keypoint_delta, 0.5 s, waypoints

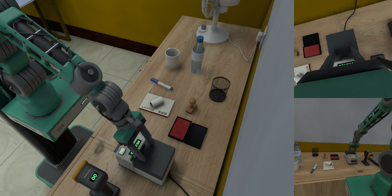R -51 679 332, 38 91 -20, -46 0 -89, 59. Camera 804, -5 76 64, 100 7 0

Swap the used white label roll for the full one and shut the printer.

R469394516519500536481500464
